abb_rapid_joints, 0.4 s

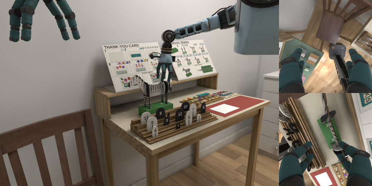R joints 76 72 -91 99 -97 69 -100, 480 -365 218, 11 6 -99, 61 -79 2, 64, tips 19 -41 131, 19 40 131, -19 40 132, -19 -41 132. L joints 120 57 -107 89 -74 99 -59, 497 319 447, 0 0 -100, 0 -100 0, 112, tips 19 66 131, 19 -66 131, -19 -66 131, -19 66 131. Torso joints 848. Base. Camera 107 634 427, 45 -85 -26, -89 -45 -4
T_ROB_R: MoveAbsJ [76.1,72.4,-90.7,99.1,-96.5,69.4,-100.2], vmax, fine, tool0;
T_ROB_R: g_MoveTo 64.3;
T_ROB_R: Set_thumb [18.6,-40.6,131.3];
T_ROB_R: Set_index [18.6,39.9,130.8];
T_ROB_R: Set_middle [-18.6,40.4,131.5];
T_ROB_R: Set_ring [-18.6,-40.8,131.6];
T_ROB_L: MoveAbsJ [119.9,56.9,-107.0,89.2,-74.1,98.6,-58.9], vmax, fine, tool0;
T_ROB_L: g_MoveTo 111.7;
T_ROB_L: Set_thumb [18.6,66.1,131.0];
T_ROB_L: Set_index [18.6,-66.1,131.0];
T_ROB_L: Set_middle [-18.6,-66.1,131.0];
T_ROB_L: Set_ring [-18.6,66.1,131.0];
Set_torso [848.4];
Set_base [0.0,0.0,0.0];

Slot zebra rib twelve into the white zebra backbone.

T_ROB_R: MoveAbsJ [64.8,80.3,-95.1,125.2,-129.8,56.6,-33.6], vmax, fine, tool0;
T_ROB_R: g_MoveTo 64.8;
T_ROB_R: Set_thumb [18.6,-40.8,131.3];
T_ROB_R: Set_index [18.6,40.3,130.8];
T_ROB_R: Set_middle [-18.6,41.3,131.5];
T_ROB_R: Set_ring [-18.6,-41.2,131.6];
T_ROB_L: MoveAbsJ [119.9,56.8,-107.1,89.0,-74.1,98.5,-59.0], vmax, fine, tool0;
Set_base [0.0,0.1,0.0];
